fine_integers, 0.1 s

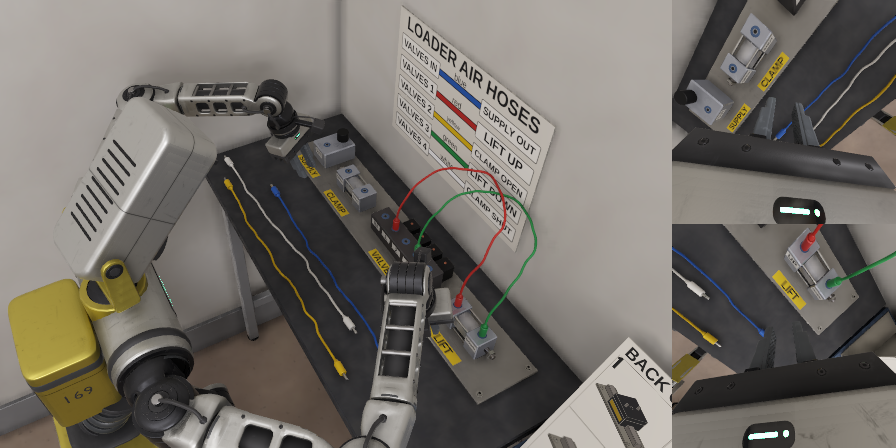R 504 -227 1011, 32 8 -95, 83 -51 23, 24. L 520 273 1010, 29 -12 -95, -88 -43 -21, 24. Base. Camera 64 -690 1947, 33 60 -73, 87 -49 -1
50414,-22732,101054,26091,15068,4874,2445,52046,27338,100962,-25660,16519,-4790,2446,0,0,0

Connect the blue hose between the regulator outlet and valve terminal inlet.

49341,-22870,100688,25240,16045,2809,2445,51044,29762,100592,-24577,17344,-2807,2446,2,1,1
